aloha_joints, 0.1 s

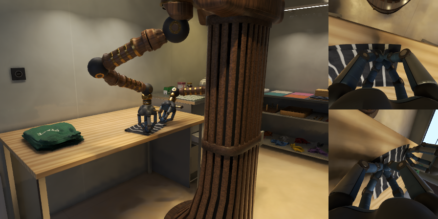R joints 70 42 -102 93 87 -75 -38, 533 -126 837, -19 69 -70, 55 66 50, 1, tips 0 -11 175, 10 1 174, -1 9 174, -10 -3 174. L joints 37 69 -122 113 56 -71 57, 483 79 825, 0 0 -100, -87 50 0, 5, tips 0 14 174, 9 -1 172, -1 -11 172, -4 2 168. Torso joints 469. Base. Camera -679 1101 1319, 68 -70 -22, -71 -70 0
[0.654, 1.199, -2.135, 1.966, 0.977, -1.243, 1.000, 0.03, 0.000, 0.014, 0.174, 0.009, -0.001, 0.172, -0.001, -0.011, 0.172, -0.004, 0.002, 0.168, 1.227, 0.734, -1.779, 1.621, 1.513, -1.309, -0.669, 0.00, 0.000, -0.011, 0.175, 0.010, 0.001, 0.174, -0.001, 0.009, 0.174, -0.010, -0.003, 0.174, 0.469, 0.000, 0.000, 0.000]

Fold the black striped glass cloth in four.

[0.656, 1.195, -2.140, 1.972, 0.970, -1.245, 1.007, 0.00, 0.000, -0.007, 0.159, -0.019, 0.000, 0.149, 0.000, 0.018, 0.150, 0.017, 0.000, 0.151, 1.237, 0.732, -1.785, 1.627, 1.512, -1.310, -0.671, 0.00, 0.000, 0.011, 0.158, -0.021, 0.000, 0.148, 0.000, -0.024, 0.146, 0.022, 0.000, 0.147, 0.469, 0.000, 0.000, 0.000]
